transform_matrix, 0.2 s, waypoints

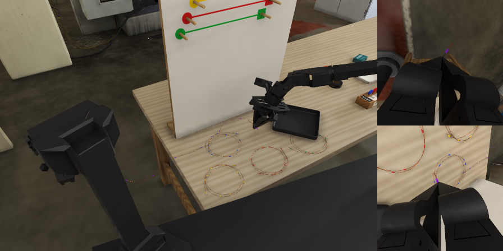R 402 26 872, 13 43 -89, -2 90 43, 0. L 406 631 882, 26 1 -97, 97 2 26, 0. Camera -156 424 1476, 71 -20 -67, -31 -95 -5
right matrix: -0.991 -0.021 0.129 0.402 0.037 0.903 0.429 0.026 -0.126 0.430 -0.894 0.872; gripper: 0.000
left matrix: -0.023 0.966 0.258 0.406 1.000 0.020 0.013 0.631 0.007 0.258 -0.966 0.882; gripper: 0.000

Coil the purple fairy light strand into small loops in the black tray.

right matrix: -0.992 -0.022 0.128 0.402 0.035 0.903 0.428 0.026 -0.125 0.429 -0.895 0.872
